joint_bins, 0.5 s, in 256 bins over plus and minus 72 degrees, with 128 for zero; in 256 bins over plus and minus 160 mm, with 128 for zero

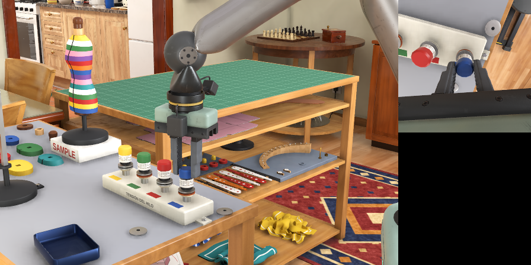R joints 4 23 26 102 -12 58 -53, 513 137 96, 0 0 -100, -98 18 0, 28. Torso joints 392. Base. Camera 207 1084 465, 27 -92 -29, -96 -28 0

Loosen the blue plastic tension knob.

144 132 150 128 117 130 31 0 128 128 128 128
